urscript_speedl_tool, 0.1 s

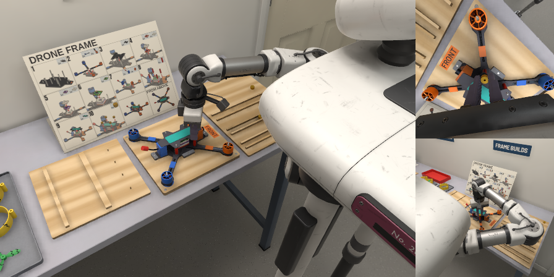R -23 727 761, 0 100 0, -8 0 -100, 15. Base. Camera 800, 2 70 71, 100 -2 0

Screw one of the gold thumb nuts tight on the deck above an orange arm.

speedl(in_tool([0.000, 0.000, -0.005, 0.00, 0.00, 0.52]), a=5)
rq_move(236)
set_base([0.000, 0.000, 0.00])
